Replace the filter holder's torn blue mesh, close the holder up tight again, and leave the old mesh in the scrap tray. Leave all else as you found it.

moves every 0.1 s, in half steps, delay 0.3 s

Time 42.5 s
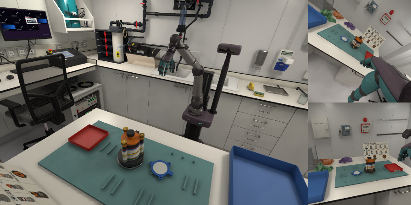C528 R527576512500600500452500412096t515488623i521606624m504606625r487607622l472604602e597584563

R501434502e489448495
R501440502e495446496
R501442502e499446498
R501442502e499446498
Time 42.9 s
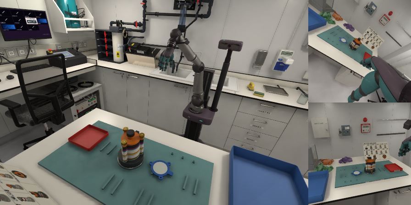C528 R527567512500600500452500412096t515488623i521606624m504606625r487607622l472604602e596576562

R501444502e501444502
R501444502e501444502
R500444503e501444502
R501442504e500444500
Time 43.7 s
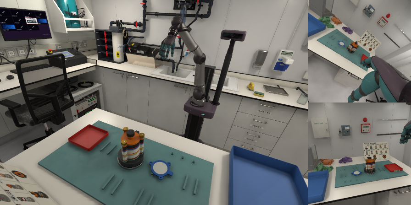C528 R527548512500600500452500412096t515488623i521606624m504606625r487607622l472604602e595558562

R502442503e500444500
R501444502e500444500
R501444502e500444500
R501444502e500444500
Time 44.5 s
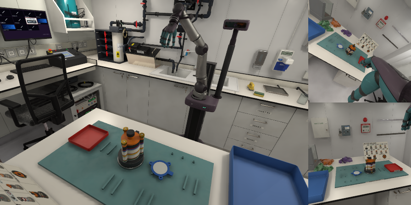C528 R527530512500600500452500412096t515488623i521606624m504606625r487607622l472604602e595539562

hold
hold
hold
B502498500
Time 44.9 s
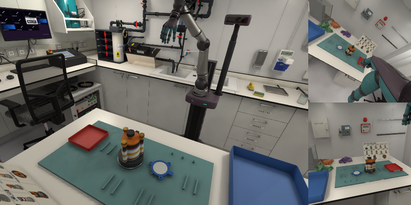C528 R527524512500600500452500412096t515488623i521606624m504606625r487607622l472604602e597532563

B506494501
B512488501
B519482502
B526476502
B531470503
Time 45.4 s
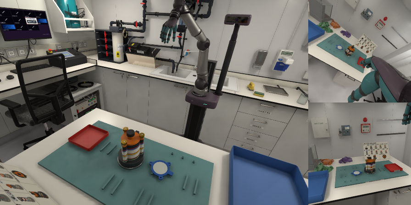C528 R527524511500600500452500412096t515488623i521606624m504606625r487607622l472604602e596531563

R496500501 B536465504
B540461504
B543458504
B546456504
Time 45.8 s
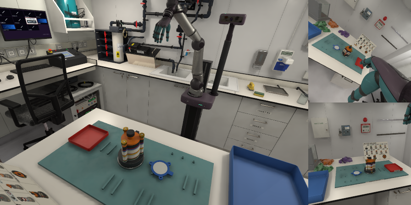C528 R513524506500600500453500412096t515488623i521606624m504606625r487607622l472604602e583531558

B549454505
B550452505
B551451505
B551451505
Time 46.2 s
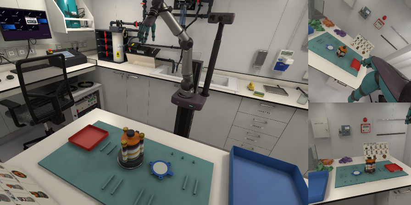C528 R490524497500600500454500411096t515488623i521606624m504606625r487607622l472604602e558531550

B550452505
B547454504
B544457504
B541461504
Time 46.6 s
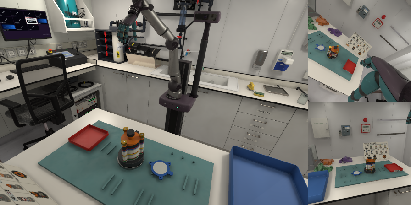C528 R462524486500600500455500411096t515488623i521606624m504606625r487607622l472604602e530531539

B537465504
B533469503
B527473503
B521479502
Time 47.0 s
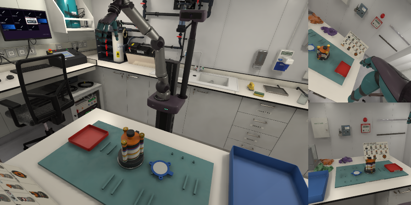C528 R437524476500600500456500410096t515488623i521606624m504606625r487607622l472604602e505531530

B515485501
B509492501
hold
hold
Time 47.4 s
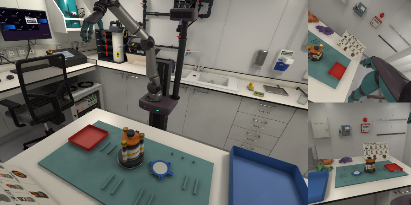C528 R421524469500600500457500410096t515488623i521606624m504606625r487607622l472604602e489531524

hold
hold
hold
hold
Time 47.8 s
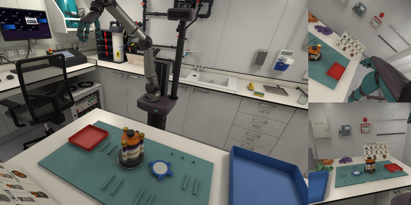C528 R419524468500600500457500410096t515488623i521606624m504606625r487607622l472604602e486531523

hold
hold
E505512
E516539
E530571
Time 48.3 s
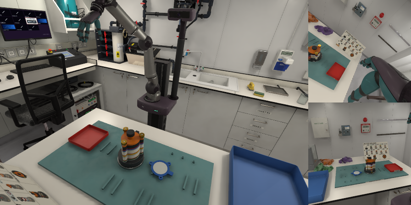C528 R419524468500600500457500410096t515488623i521606624m504606625r487607622l472604602e486531523

E539593
E540596
E532575
hold
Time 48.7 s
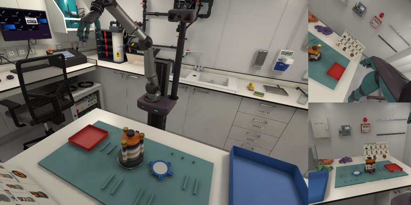C528 R419524468500600500457500410096t515488623i521606624m504606625r487607622l472604602e486531523

hold
hold
hold
hold
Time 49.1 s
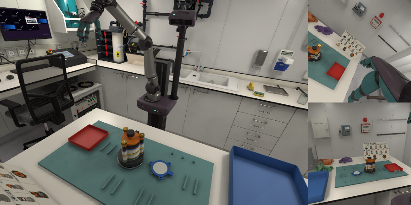C528 R419524468500600500457500410096t515488623i521606624m504606625r487607622l472604602e486531523

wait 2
Rm500499500
Ri498500500m500488501r500494501l500499500
Ri496500500m500457488r500467498l502482507
Ri495500500m502442464r502438474l505451500
Rm502456454r502444453l507437475
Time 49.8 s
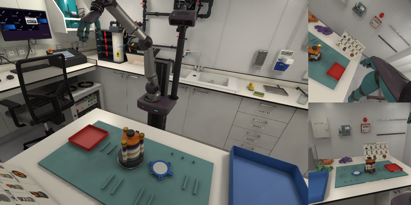C528 R419524468500600500457500410096t515488623i521606624m504606625r487607622l472604602e486531523

Ri498500500m502480465r503469452l505456455
Rl503483458
Rm500498493l500499479
Rl501500496
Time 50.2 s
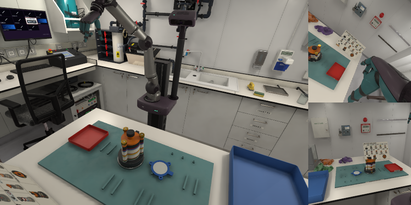C528 R419524468500600500457500410072t515488623i516604624m506546586r490542587l478544592e486531523

R504504499500502500500t500503501i500497501m500500497r500501496l501501498
R511516489500504500500t500508502i500492502m500500497l501501497
R523532476500510500500t500504501i500497501m500500499l500501498
R538550460500516500500t500501500
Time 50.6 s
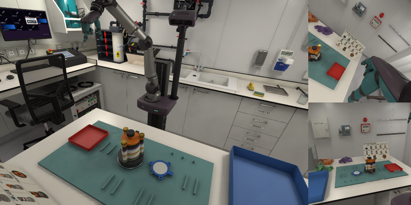C528 R419524468500600500457500410072t515488623i516605624m506544575r490540570l479538562e486531523

R549566448500522500500t500501500i499500500
R555576441500524500500
R558580438499526503500t500504501i500496501r500500499
R558580438499526503500t500518502i500483503m500500498r500500497l500500498
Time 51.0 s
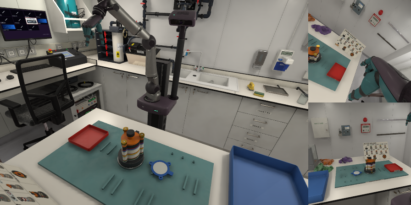C528 R423530463501600500452501412065t515492624i516602625m506544574r490541567l479539560e492530525

R558580438499526503500t500504500i500496500m500500501r500500499l501500500
R557580436500526500500m500500501
R557582436500526500500t500496498i500505498r500500501l500500501
R557582436500526500500t500501499i500500499
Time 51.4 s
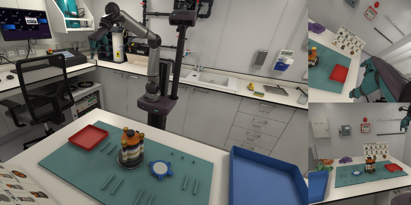C528 R432543452500600500439500421050t515503626i515591627m506544573r490540565l478539559e501529532

R557582436500528500500t499503500i500497500
R555582436498528501500t500504498i500496499
R555582436498526501500t500505494i500496497
R555582436498526501500t500505493i500496495
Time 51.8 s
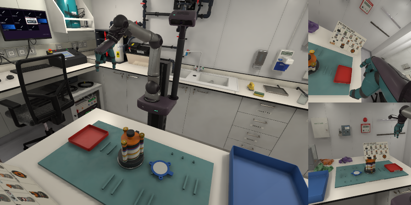C528 R441556441500600500428501431052t515501624i515593626m506544574r490540566l478539559e503529535

R555580436500526500500t500504493i500495492
R557582436500526500500t500504492i500496492
R557582436500526500500t500506491i500496492
R555582436500528500500i500496493
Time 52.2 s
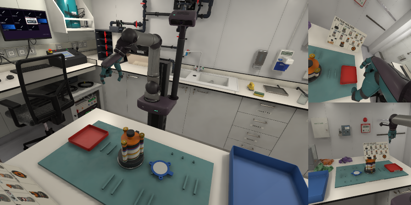C528 R450570430500600500418500442043t515508618i515587622m506544575r490540566l478539559e502529532

R555582436500528500500t501506494i501495493
R556582438500528500500i501495495
R556580438498526501500t501505498i501496497
R556578438498526501500i500496499
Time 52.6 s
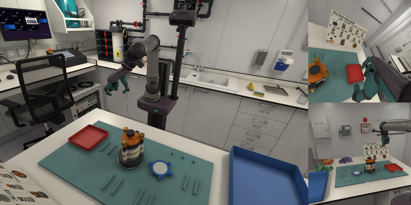C528 R459584419500600500410500456033t515514609i515581611m506544575r490540566l478539559e498530523

R550572445498524501500i500497499
R541560455500520500500t500510498i501491497m500500497r500500498l501500498
R527540470t500501500i500498500m500500499r501500500l501500500
R514522486500506500500t500508498i501492498m500500498r500500498l501500499
